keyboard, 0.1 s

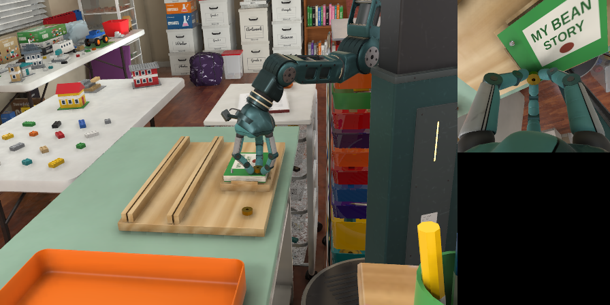R 32 498 1072, 0 100 0, 94 -1 33, 20, tips 0 -19 152, 16 9 152, -15 9 153. Base. Camera 1340, -3 39 92, 100 8 0

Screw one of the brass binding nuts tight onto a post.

> e9 x15
